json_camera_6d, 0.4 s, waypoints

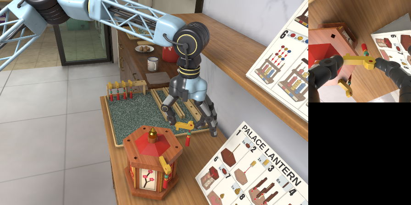R 105 64 754, 2 83 55, 96 13 -23, 57, tips 0 -42 176, 30 95 176, 0 38 177, -30 95 176. Base. Camera 1533, 3 -82 -57
{"arm": {"position": [0.105, 0.064, 0.754], "rotation": [0.265, -0.537, 0.801, 0.964, 0.133, -0.230], "gripper": 0.057, "thumb": [0.000, -0.042, 0.176], "index": [0.030, 0.095, 0.176], "middle": [0.000, 0.038, 0.177], "ring": [-0.030, 0.095, 0.176]}, "base": [0.000, 0.000, 0.000]}

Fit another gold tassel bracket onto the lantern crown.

{"arm": {"position": [0.106, 0.105, 0.734], "rotation": [0.168, -0.557, 0.813, 0.985, 0.075, -0.153], "gripper": 0.042, "thumb": [0.000, -0.011, 0.167], "index": [0.030, 0.095, 0.176], "middle": [0.000, -0.005, 0.161], "ring": [-0.030, 0.095, 0.176]}, "base": [0.000, 0.000, 0.000]}
